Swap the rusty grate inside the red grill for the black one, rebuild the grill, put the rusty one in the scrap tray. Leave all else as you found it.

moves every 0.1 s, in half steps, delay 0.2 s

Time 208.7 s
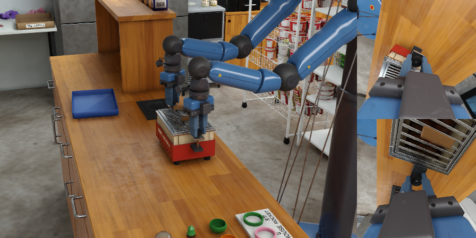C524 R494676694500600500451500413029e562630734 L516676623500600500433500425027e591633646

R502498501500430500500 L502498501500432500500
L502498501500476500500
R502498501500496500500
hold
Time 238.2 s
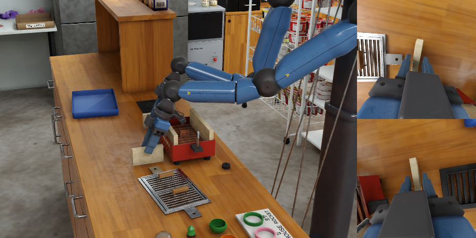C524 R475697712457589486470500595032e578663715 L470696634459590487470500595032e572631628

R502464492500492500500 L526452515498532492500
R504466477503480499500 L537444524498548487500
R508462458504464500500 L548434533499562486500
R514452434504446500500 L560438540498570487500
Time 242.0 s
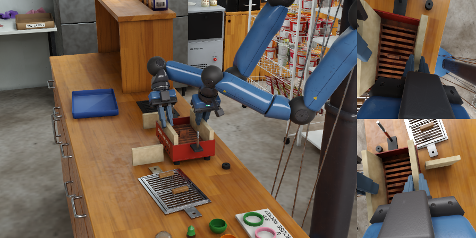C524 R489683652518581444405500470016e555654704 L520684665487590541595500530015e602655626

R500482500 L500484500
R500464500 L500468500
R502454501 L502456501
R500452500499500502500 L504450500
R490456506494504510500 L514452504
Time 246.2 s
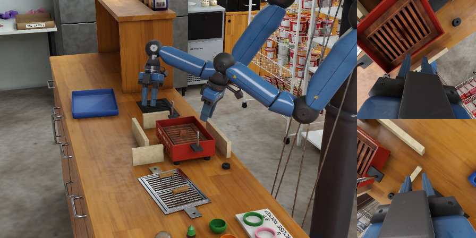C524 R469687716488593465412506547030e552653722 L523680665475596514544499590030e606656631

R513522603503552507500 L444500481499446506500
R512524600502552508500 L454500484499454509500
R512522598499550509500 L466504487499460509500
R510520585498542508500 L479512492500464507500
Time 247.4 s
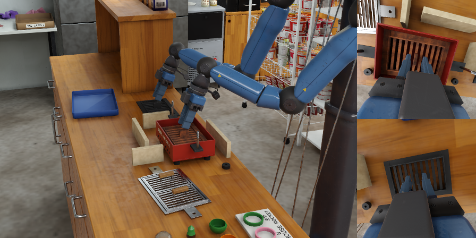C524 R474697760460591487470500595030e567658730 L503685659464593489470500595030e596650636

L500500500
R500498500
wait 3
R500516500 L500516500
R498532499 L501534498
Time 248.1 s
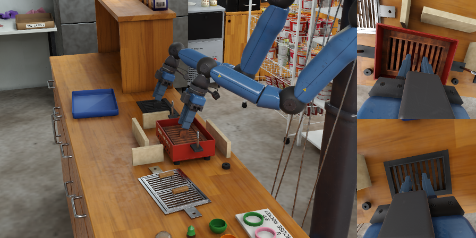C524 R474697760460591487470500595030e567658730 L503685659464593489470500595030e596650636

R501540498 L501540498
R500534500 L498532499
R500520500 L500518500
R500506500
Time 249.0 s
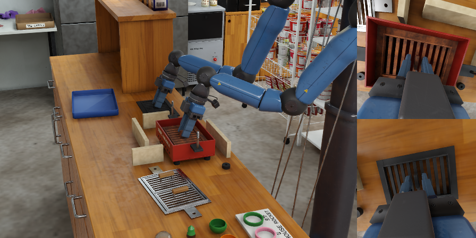C524 R474705760460591487470500595030e568659729 L503693658464593489470500595030e597651635

hold
hold
hold
R500498500 L501496498
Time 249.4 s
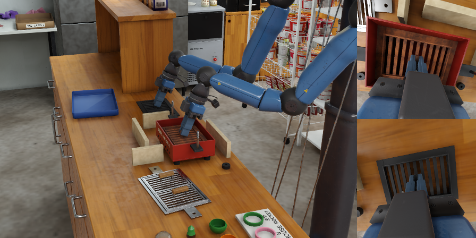C524 R474705760460591487470500595009e568659729 L503693658464593489470500595009e597651635

R501488498 L500482500
R500474493 L500462500
R500454477 L500442500
R502438462501500503500 L504430498
R510422443 L498424492
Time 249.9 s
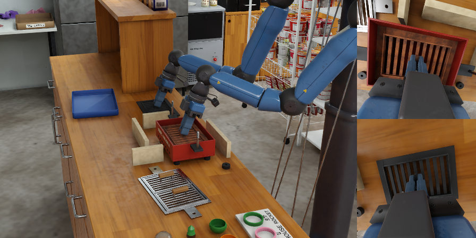C524 R474704759461591487470501595009e568659729 L503690658465593489470500595009e597651635

R510412432502500501500 L489424484
R504410426 L486418464
R502414427 L492414444
R502416427501498503500 L511432423
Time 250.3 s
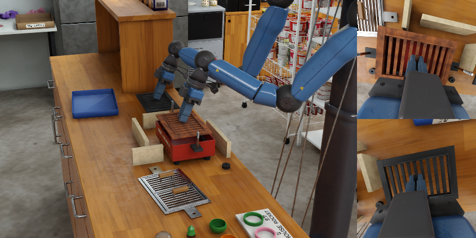C524 R475688746461591488470500595009e568660725 L501675656465593489470500595009e591647636

R504416426 L534460408
R511416423502500501500 L552480401
R517422420 L559488398
R524438412500498504500 L559492398
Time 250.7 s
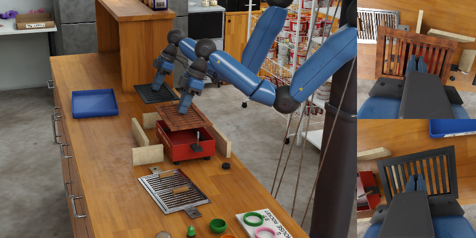C524 R474674732461591489470499595009e565659722 L502664641465593489470500595009e592648630

R532454407499498506500 L557494401
R540470405497498505500 L557494401
R545482405497500505500 L557496401
R548490403497498505500 L555500403
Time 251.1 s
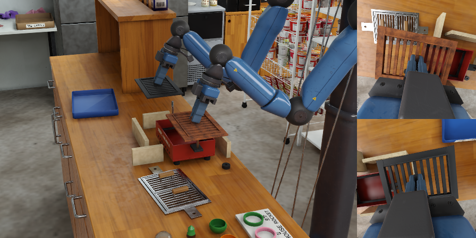C524 R478662713460591489470498595009e564659716 L514663619464593489470499595009e600654620

R550492404498498508500 L558508406
R549490406498498508500 L560530419
R549490406497498505500 L559556435
R551492407497498505500 L555578458
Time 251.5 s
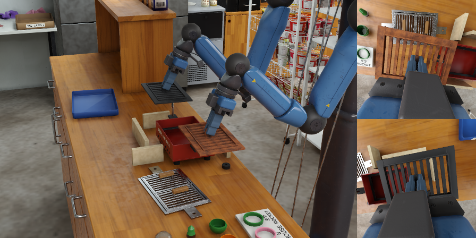C524 R487660692456589488470498595009e572661710 L525665598464593489470499595009e609658613

R549498410497498505500 L549590480
R546516415499498502500 L546596490
R540538428503500495500 L542594492
R530560453507500488500 L537582492
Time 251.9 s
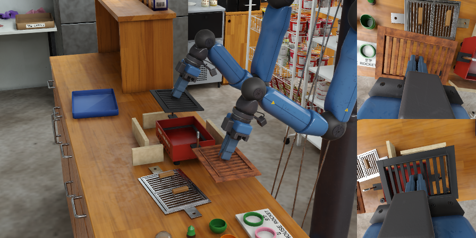C524 R497661671453587487469498595009e578662706 L536682587464593489470499595009e626663613

R520572477509500485500 L531568495
R512560495507500488500 L519544500
R505538503504500493500 L508522502
R504514505 L502504504
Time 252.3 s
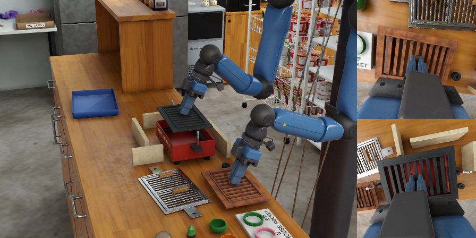C524 R503676659461592492469495595009e582663705 L544703585464593489470500595009e639664616

hold
L505496503
R503492502
hold
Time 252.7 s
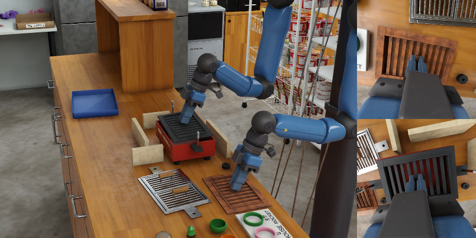C524 R503680659463593493469495595009e583663705 L544705585464593489470500595009e640664616

hold
hold
hold
hold
R506490501
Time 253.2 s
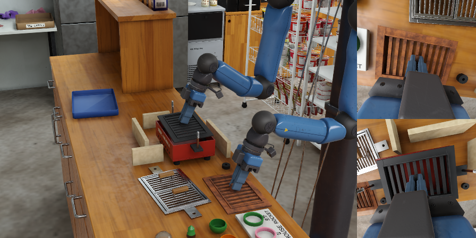C524 R503680659463593493469495595009e583663705 L544705585464593489470500595009e640664616

hold
hold
hold
R503500502
R504508500
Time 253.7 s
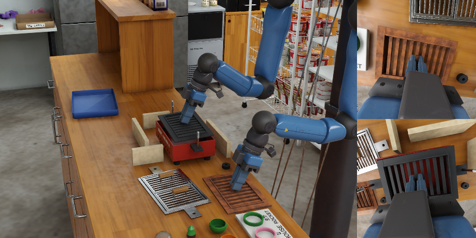C524 R504680659463593493469495595009e583663705 L544705585464593489470500595009e640664616

R502506497
R499500490499500502500
R500502493492500505500
R503508502489500507500
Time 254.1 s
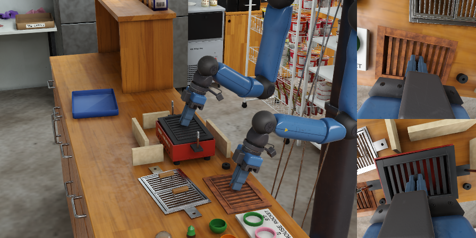C524 R503683659463593493469495595009e583663706 L544705585464593489470500595009e640664616

R507514504490500506500
R506518506
R504522505
R505522503
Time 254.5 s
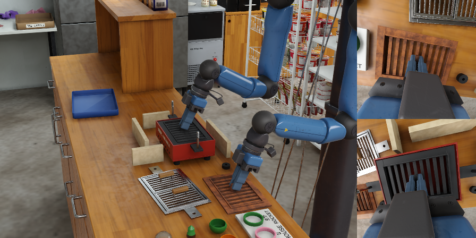C524 R503687659460591487470500595009e588664709 L544705585464593489470500595009e640664616

R504514500
R503506502
R503498502
hold
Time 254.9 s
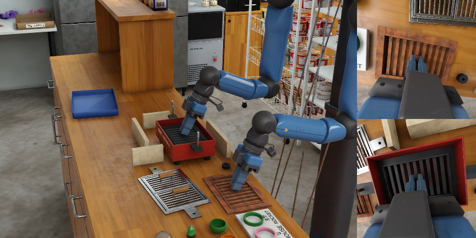C524 R504692659460591487470500595009e589664710 L544705585464593489470500595009e640664616

hold
hold
R502500501500500500523 L502502501500500500523
hold
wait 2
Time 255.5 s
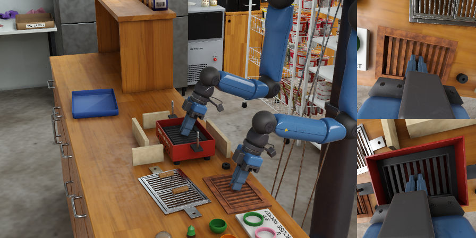C524 R504693659460591487470500595009e589664710 L544705585464593489470500595009e640664616

hold
hold
hold
hold
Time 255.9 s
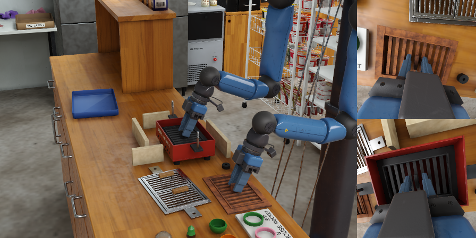C524 R504693659460591487470500595032e590664710 L544706585464593489470500595032e640664616

R500494500 L500492500
R500484500 L500482500
R500472500 L500472500
R500464500 L500464500
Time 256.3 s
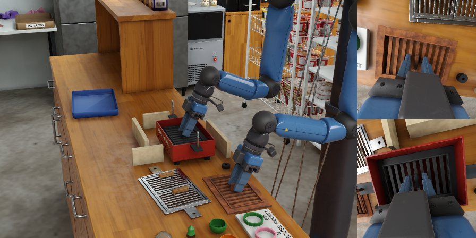C524 R504691659460591487470500595032e589664710 L544704585464593489470500595032e640664616

R500460500501492498500 L498466511501506498500
R495464501502480497500 L498474527500514496500
R486474503501470494500 L495474551500526493500
R474488508502464492500 L491466578499542490500
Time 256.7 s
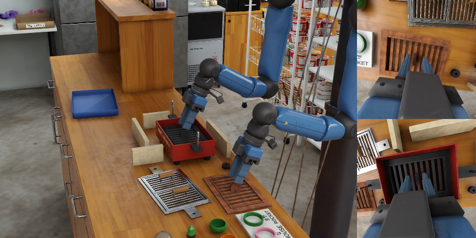C524 R504684659461591486466500594032e587664709 L544698587464593490473500596032e638664616

R460496513502458492500 L489462596501552491500
R446500517501450491500 L488460607502556492500
R435500519498442492500 L490464610502558492500
R429498521496436495500 L489470612503558495500
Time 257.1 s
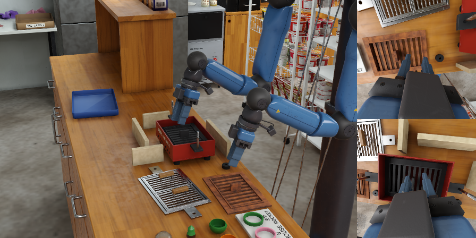C524 R497682661472593477440501580032e579663706 L542691604469595501505501600032e635664616

R428498523492434498500 L488478614504558498500
R428498523488434500500 L489488617505560499500
R430496524485436502500 L488494618508560502500
R431496522484438504500 L488498618510558503500
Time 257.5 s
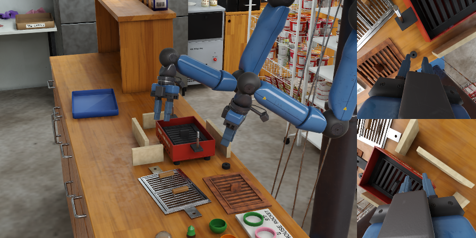C524 R481682666490592463410507542032e562657705 L540685629475596514547499588032e627663617

R439498520483444506500 L489498617509556505500
R450502517484452507500 L490498615509556508500
R465510512484458507500 L491500602510552511500
R478520506484462507500 L491506581508542510500
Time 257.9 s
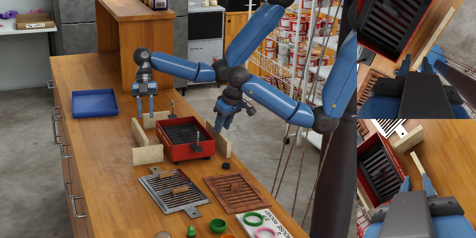C524 R467681671507587451400507498032e543647708 L538684654482594529580497560032e620662621

R489526503487470506500 L495514555508532507500
R497524501491482504500 L498524527506522506500
R500518500496492502500 L500524507504512505500
R501508498499498502500 L502514501
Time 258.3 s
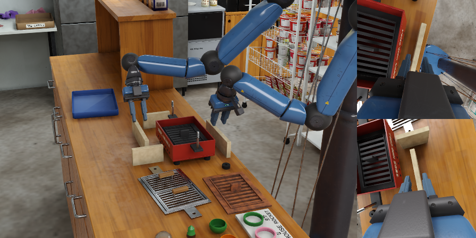C524 R463686672517581445404501472032e533639710 L536687670487591539594499534032e616660625

hold
R502500501 L500500500500500500500
hold
R500500500
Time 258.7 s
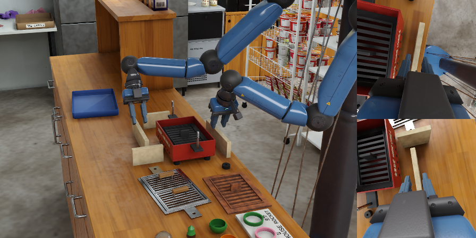C524 R463688672518581444405500470032e532639710 L536689670487591540595500530032e617661625

hold
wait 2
R500500500
R498500499
hold
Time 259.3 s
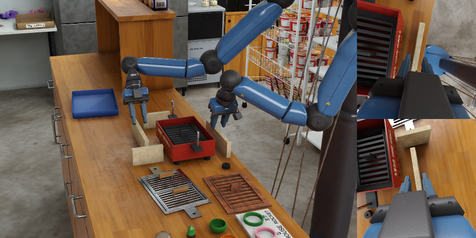C524 R463688672518581444405500470032e532639710 L536689670487591540595500530032e617661625

hold
hold
R500516500 L503516499
R500534500 L503534499
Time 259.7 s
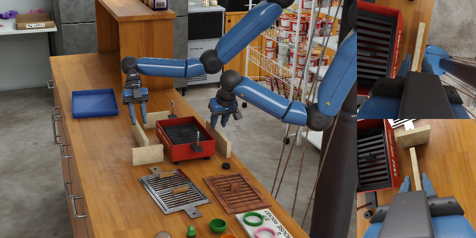C524 R462688672518581444405500470032e532638710 L536689670487591540595500530032e617661625

R500538500 L502540501
R500534500 L500534500
R500520500 L500520500
R500506500
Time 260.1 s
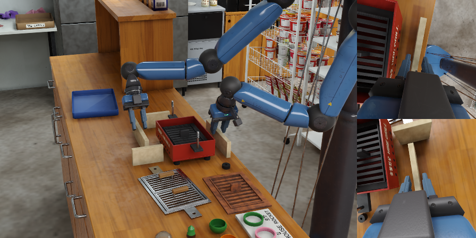C524 R462695671518581444405500470032e531638710 L536696671487591540595500530032e618661624

R502500501
hold
hold
hold
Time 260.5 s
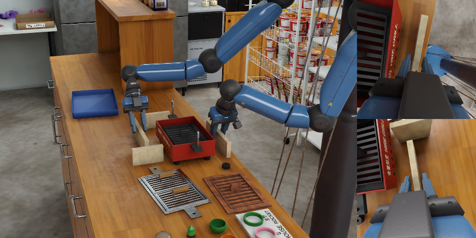C524 R462697671518581444405500470032e531637710 L536698670487591540595500530032e619661624

R500500500500500500468 L500500500500500500468
hold
hold
L500498500
hold
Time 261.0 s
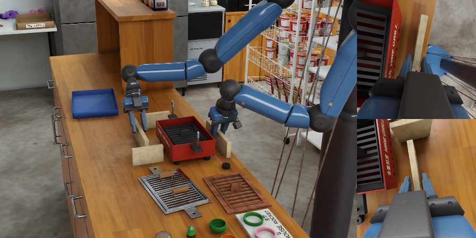C524 R462697672518581444405500470031e531638710 L536698670487591540595500531020e619661624

hold
R501490498 L500490500
R504476498 L498478499
R510458494 L494458499
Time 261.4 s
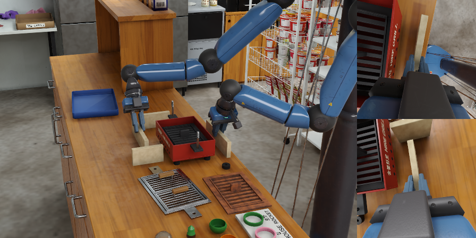C524 R462697672518581444405500470016e531638710 L536698670487591540595500530016e619661624

R522440487497498501500 L489438496498500499500
R530426481 L485424494
R538414476497500498500 L482416492497500498500
R543416470496500500500 L479420492
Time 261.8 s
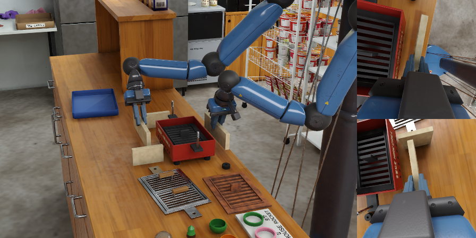C524 R465686669517581444405500470016e534641709 L534688670487591539595500530016e616660625

R551426465493500503500 L476430493498500499500
R560446459491502507500 L473448491498500499500
R569468450489504510500 L462466486
R568490452491502507500 L457486486497500501500
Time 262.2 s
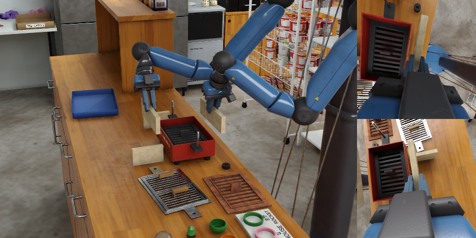C524 R475670663515579441404497471016e541646708 L529672668488592538595500531016e605656627

R560510461499498495500 L459504487497500501500
R540520475503496488500 L470514492
R518520490503496490500 L484520495
R505512499501498494500 L495518497
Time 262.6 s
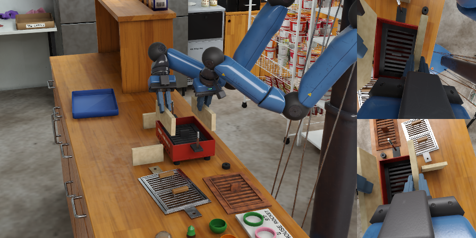C524 R489669653515578439404495471016e552653705 L520670665489592536595500530016e597652628

R502504501502498497500 L503508499498500499500
L503500502
R502498501500500500500
hold
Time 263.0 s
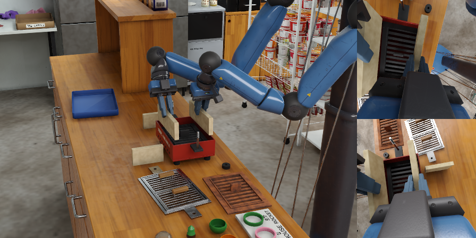C524 R490672652519578440405500470016e553653705 L519673665489593536595500530016e597652628

R502498501
hold
R502504501 L501504498
R502514501 L501514498
R501516503 L502516501
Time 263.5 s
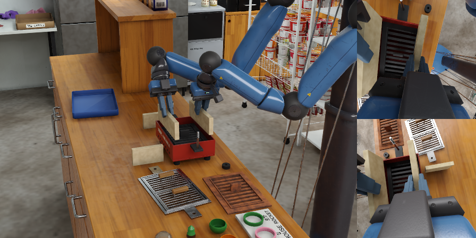C524 R490672653519578440405500470016e553653705 L519673665489593536595500530016e597652628

R499510506 L500510507
R499506506503500502500 L501506505503500502500
R500508500508500502500 L502508501510500503500
R499514495508500502500 L507514497510500503500
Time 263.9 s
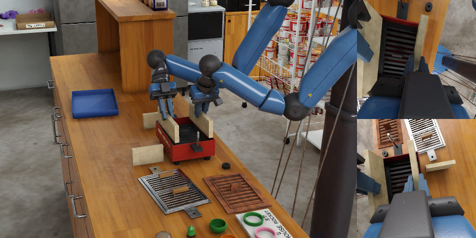C524 R490675653519578440405500470016e553653705 L519677665489593536595500530016e598652628

R497522493 L509522496
R498524496502500501500 L507524497
R498522499 L504524500
R500516500 L502516501
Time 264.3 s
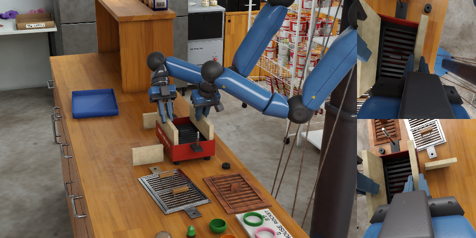C524 R489679652518581444405500470016e553653704 L520680665487590541595500530016e601654626

L502506501
hold
hold
R503500499500500500517 L502500501500500500516
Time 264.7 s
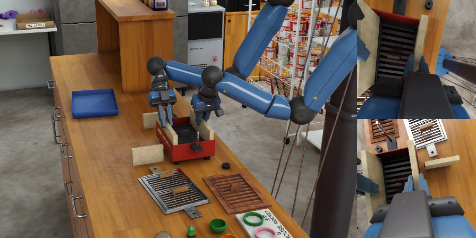C524 R489683652518581444405500470016e554654704 L520684665487591540595500530016e602655626

hold
hold
R500500500
hold
hold
